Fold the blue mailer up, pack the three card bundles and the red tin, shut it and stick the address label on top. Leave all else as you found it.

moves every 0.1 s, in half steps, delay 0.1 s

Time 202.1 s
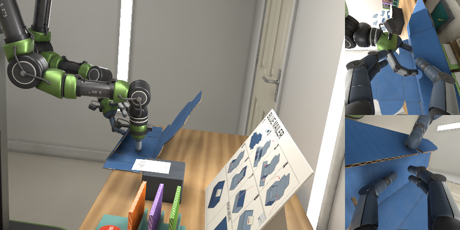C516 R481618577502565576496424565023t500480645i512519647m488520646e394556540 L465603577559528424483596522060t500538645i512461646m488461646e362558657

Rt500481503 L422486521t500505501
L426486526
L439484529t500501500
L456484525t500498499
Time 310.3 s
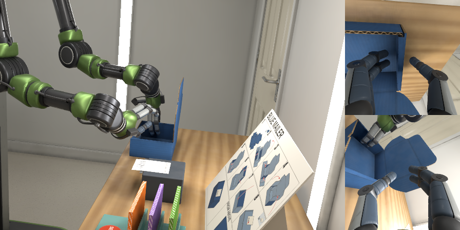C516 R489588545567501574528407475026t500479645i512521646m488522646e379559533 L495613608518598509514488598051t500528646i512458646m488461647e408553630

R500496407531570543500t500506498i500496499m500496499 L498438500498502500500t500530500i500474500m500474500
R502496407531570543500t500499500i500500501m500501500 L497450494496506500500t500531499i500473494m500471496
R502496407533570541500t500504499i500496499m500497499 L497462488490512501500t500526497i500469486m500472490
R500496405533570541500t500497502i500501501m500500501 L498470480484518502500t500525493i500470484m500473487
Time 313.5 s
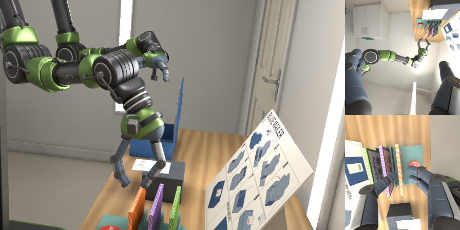C516 R487588432496597475401500513023t500480645i512520647m488520647e406544504 L479554552466535413593500464126t500587638i512413639m488414639e403556638

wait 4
R498496502 L496498504
hold
L496498504
hold
hold
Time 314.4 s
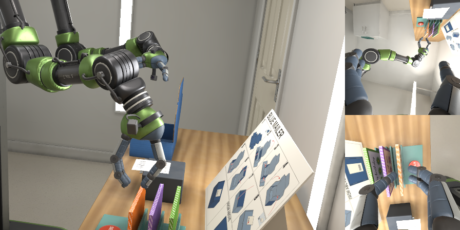C516 R487588432496597475401500513023t500480645i512520647m488520647e406544504 L478554553466534412593500464126t500587638i512413639m488414639e403556638

R502502502
R506510501
R506522501
R504532502
R500540502
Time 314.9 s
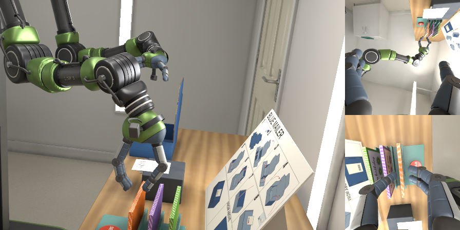C516 R488590432496597475401500513023t500480645i512520647m488520647e407544504 L478554553466534412593500464126t500587638i512413639m488414639e402556638

R498538502
R498526502
R498512502
R498502502
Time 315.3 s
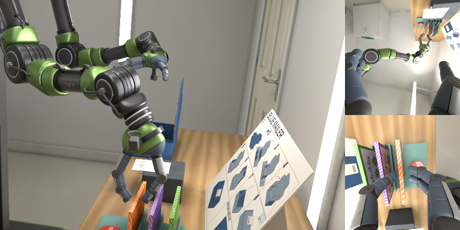C516 R489596432496597475401500513023t500480645i512520647m488520647e407544504 L478554553466534412593500464126t500587638i512413639m488414639e402556638

hold
hold
Rt500505500i500494500m500495500
hold
Rt500505500i500494500m500495500
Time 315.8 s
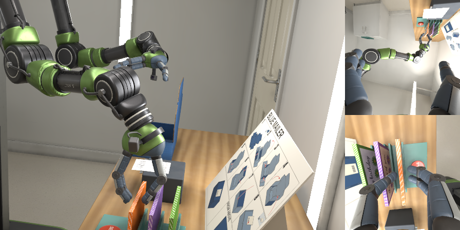C516 R489596432496597474401500513019t500482645i512517647m488518647e406544504 L478554553466534412593500464126t500587638i512413639m488414639e402556638

Rt500505500i500494499m500495500
Rt500505500i500494500m500495500
Rt500505500i500494500m500495500
Rt500505500i500495500m500495500
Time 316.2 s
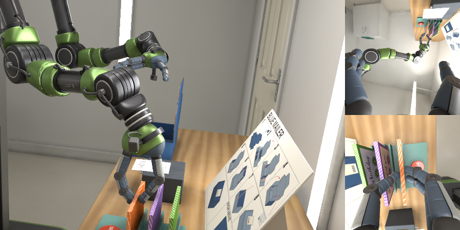C516 R489596432496597475401500513007t500487646i512511647m488512647e406544504 L478554553466534412593500464126t500587638i512413639m488414639e402556638

Rt500499500i500500499m500495500
Rt500502499i500497499m500499500
Rt500509495i500492496m500494497
Rt500517492i500487495m500490495
R498498502t500521490i500484493m500486493
Rt500519491i500484493
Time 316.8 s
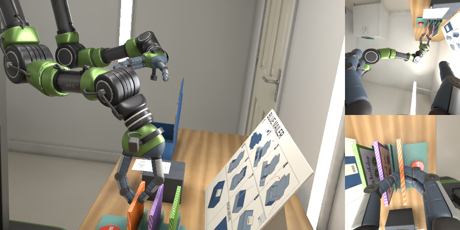C516 R489596432496597475401500513003t500489645i512509647m488509646e406544504 L478554553466534412593500464126t500587638i512413639m488414639e403556638

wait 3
R498484502
R498462502
R498442504
R497430506
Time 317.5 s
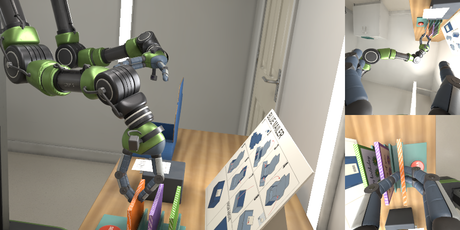C516 R489595432496597474401500513003t500490645i512509647m488509646e406544504 L478554553466534412593500464126t500587638i512413639m488414639e402556638

R496430519502496498500
R492442535504490498500
R487452564508482497500
R482454594511472495500
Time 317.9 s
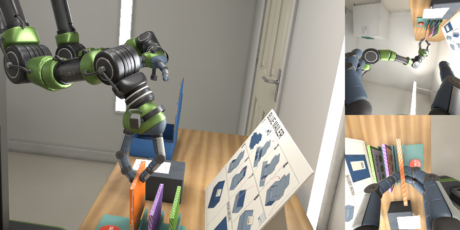C516 R488584434498597475401501511003t500490645i512509647m488509646e406545505 L478554553466534412593500464126t500587638i512413639m488414639e402556638

R481448619513464493500
R478442635515456488500
R478438645515452486500
R476438649515450486500
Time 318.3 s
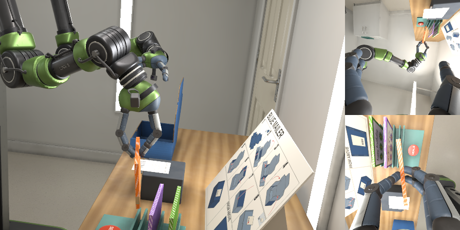C516 R486576452506598482400505493003t500490645i512509647m488509646e400550511 L478554553466534412593500464126t500587638i512413639m488414639e402556638

R474438650513448487500
R474438652512446485500
R472436650512444483500
R472436650512444483500
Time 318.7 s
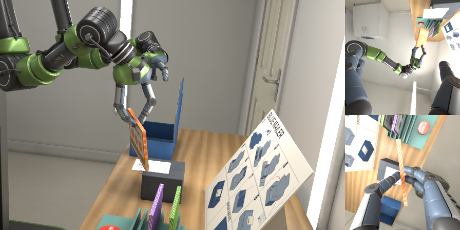C516 R482566476518598492407514465003t500490645i512509647m488509646e393554519 L478554553466534412593500464126t500587638i512413639m488414639e403556638

R472436648510444481500
R472436648510444481500
R470436648510442479500
R470436648510442479500m500485493
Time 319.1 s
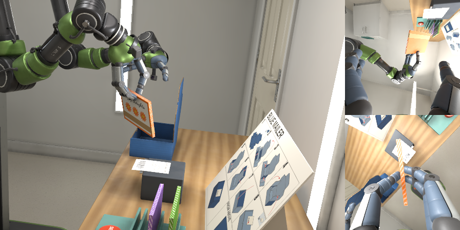C516 R478555501529596504425526439003t500490645i512509647m488509646e388556525 L478554553466534412593500464126t500587638i512413639m488414639e403556638

R469440640510444481500
R470444628508448481500
R475454607508456483500
R481464581507466487500
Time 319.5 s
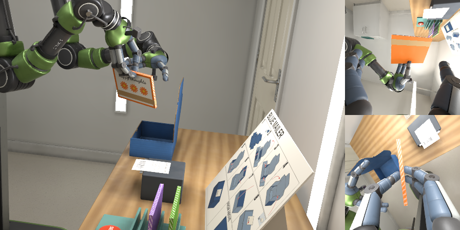C516 R474545524537591518451536421003t500490645i512509647m488509646e386557528 L478554553466534412593500464126t500587638i512413639m488414639e403556638

R486476554505478491500
hold
R495494513
hold
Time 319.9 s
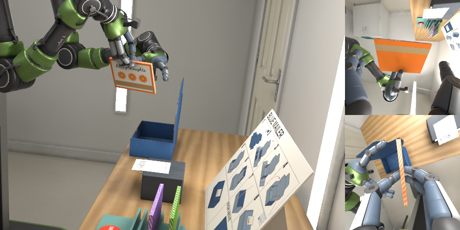C516 R471541535539588526466540415003t500490645i512509647m488509646e385558530 L478554553466534412593500464126t500587638i512413639m488414639e403556638

hold
hold
L493502493504502498500
L490504481508502495500
L484508467508502495500
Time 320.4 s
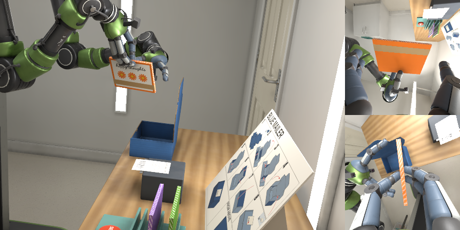C516 R471541536538588527466541415003t500490645i512509647m488509646e385558530 L478554552466535413593500464126t500587638i512413639m488414639e403556638

L482508460506500497500
L482510460
L482508464
L487504477
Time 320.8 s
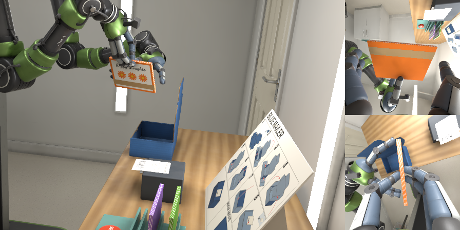C516 R471541536538588527466541415003t500490645i512509647m488509646e386558530 L476556546466539414593500463126t500587638i512413639m488414639e402556636

L493502489
hold
hold
hold
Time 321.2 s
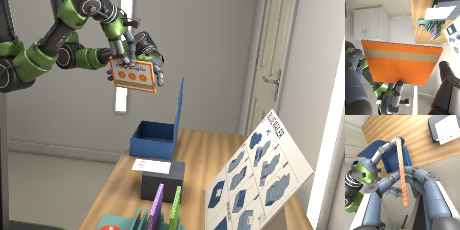C516 R471541536538588527466541415003t500490645i512509647m488509646e386558530 L475557543466539414593500463126t500587638i512413639m488414639e402556636

Lt500496503i500504503m500503503
Lt500495503i500505503m500504503
Lt500495503i500505503m500505503
Lt500495503i500505503m500507504
Lt500496503i500504503
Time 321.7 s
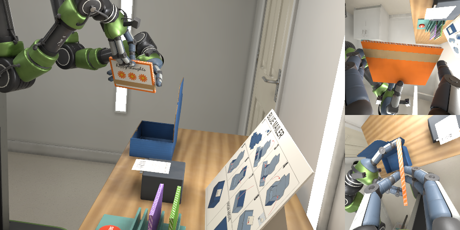C516 R471541536538588527466541415003t500490645i512509647m488509646e386558530 L475557543466539414593500463126t500583641i512417641m488417641e402556636

Lt500496503i500504503m500505503
Rt500517492m500484492 Lt500495503i500505503m500501500
Lt500497501i500502501m500501501
Lt500492503i500506502m500506502
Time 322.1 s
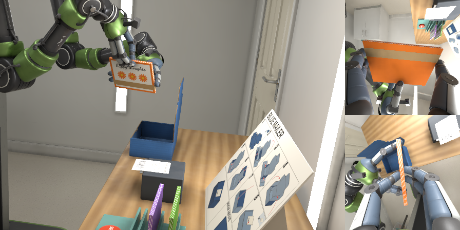C516 R471541536539588527466541415003t500490645i512509647m488509646e386558530 L475557543466539414593500463126t500580643i512420644m488421644e402556636

Lt500485505i500511504m500512505
Lt500481506i500515505m500516505
Lm500515505
Li500515505
hold
Lm500515505
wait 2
Rt500509496i500492497m500492496
Rt500501500i500499500m500499500
Rt500498500i500501500m500501500
Rt500497500i500503500m500503500
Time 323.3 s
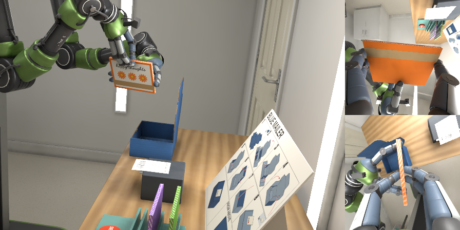C516 R471541536539588527466541415005t500488645i512510647m488510647e386558530 L475557543466539414593500463126t500577644i512422644m488422644e402556636

Rt500497500i500504500m500504500
Rt500492500i500509500m500508500
Rt500493500
hold
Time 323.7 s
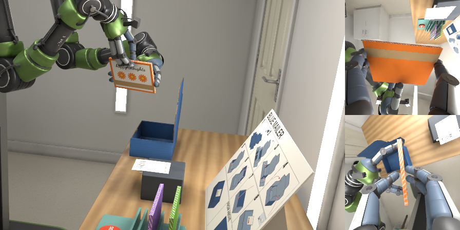C516 R471541536539588527466541415016t500483645i512516647m488516647e386558530 L475557543466539414593500463126t500577644i512422644m488422644e402556636

hold
hold
R496490496m500501500
R493472489
R492464481
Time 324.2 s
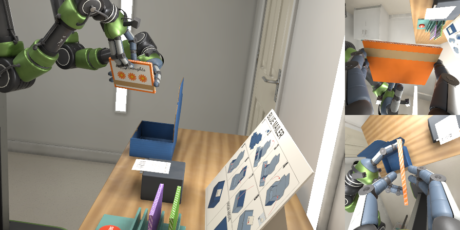C516 R471540535538588527466541415023t500479645i512520647m488519647e386558530 L475557543466539414593500463126t500577644i512422644m488422644e402556636

R495468472500504502500
R504486461499512506500 L498504504504498504500
R512510446499520510500 L501512512511492509500
R522532427497530512500 L505526524522484516500
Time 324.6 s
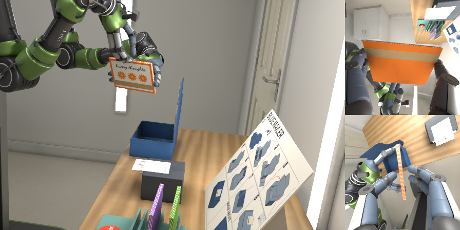C516 R471536531538589526464540416024t500479645i512520647m488520647e390556527 L475557543466539414593500464126t500577644i512422644m488422644e402556636

R530548404496540517500 L510542535533474527500
R536560385494548519500 L513554543542464534500
R541566375494552521500 L513562549548454537500
R542570369494552521500 L514566551552448537500t500484505m500516505
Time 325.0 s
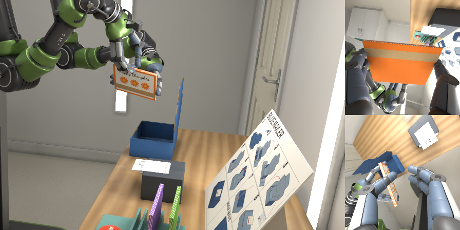C516 R475543516534592518445535425024t500479645i512520647m488520647e391556524 L476563548471548417596518477126t500577644i512422644m488422644e401556636

R542570367492554519500 L514566551554444536500
R540572365490554519500 L514564551552440535500
R538572365490554517500 L512562551552436531500
R536572365490552517500 L510562551551434527500
